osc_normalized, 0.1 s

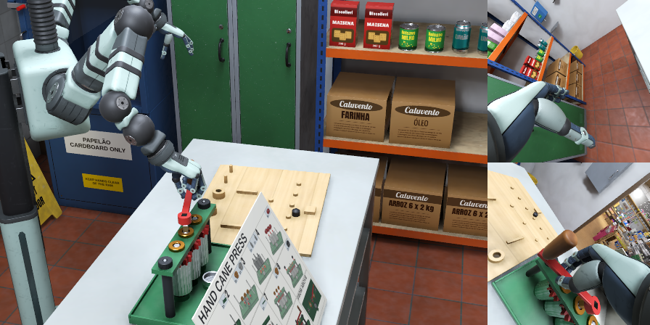R 276 -550 197, 3 4 -100, 91 -41 1, 12, tips 13 26 105, 20 50 106, 5 51 105, -8 36 47. L 489 275 246, 0 0 -100, -100 0 0, 81, tips 13 10 103, 18 -89 104, 3 -89 105, -11 -90 102. Base. Camera -88 -1901 1013, 31 83 -47, 93 -36 -3

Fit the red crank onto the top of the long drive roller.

[0.000, 0.000, 0.000, 0.000, 0.000, 0.000, 1.00, 0.000, 0.000, 0.000, 0.000, 0.000, 0.000, 0.000, 0.000, 0.000, 0.000, 0.000, 0.000, 0.000, 0.000, 0.000, 0.000, 0.000, 0.000, -1.00, 0.000, 0.000, 0.000, 0.000, 0.000, 0.000, 0.000, 0.000, 0.000, 0.000, 0.000, 0.000, 0.000, 0.000, 0.000]
